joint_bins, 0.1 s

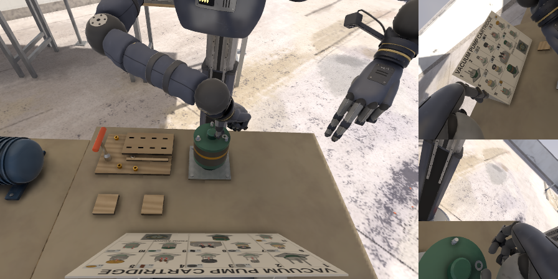R joints 71 0 -88 72 108 -81 -85, 395 115 1003, 0 0 -100, -89 46 0, 14, tips 17 27 106, 18 68 108, 6 43 74, -10 40 66, -22 39 60. L joints 68 97 -68 125 90 -52 4, 422 370 1150, 0 0 -100, -91 42 0, 96, tips 15 12 123, 23 -105 125, 7 -106 126, -10 -40 66, -21 -39 60. Torso joints 837. Base. Camera 864 145 1490, -65 -11 -75, -23 97 6

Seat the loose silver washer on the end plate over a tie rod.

127 127 127 126 127 128 126 36 128 128 128 128 128 128 128 128 128 128 128 128 128 128 128 128 128 128 128 128 128 128 255 128 128 128 128 128 128 128 128 128 128 128 128 128 128 128 128 128 128 128
